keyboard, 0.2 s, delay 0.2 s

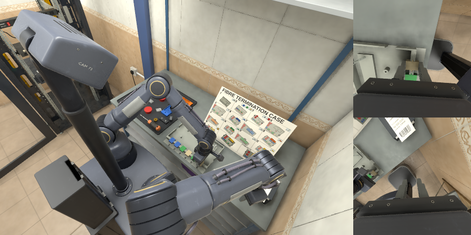R 245 652 202, 0 100 0, 28 0 -96, 26. L 150 870 434, 0 100 0, -67 0 -75, 33. Base. Camera 902, 2 76 65, 100 -2 0

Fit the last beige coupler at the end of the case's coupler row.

L> z10
